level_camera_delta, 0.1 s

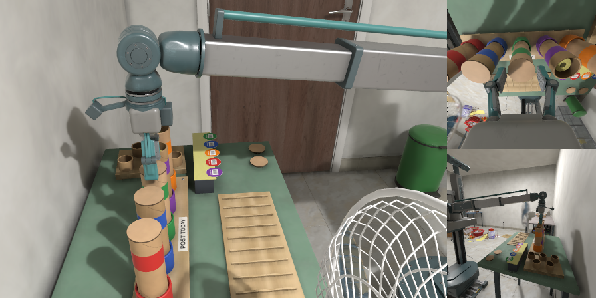R -142 393 597, 0 100 0, -10 0 100, 59. Base. Camera 599, 0 51 86, 100 0 0

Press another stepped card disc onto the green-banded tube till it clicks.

R500501500500500500505 B500500500
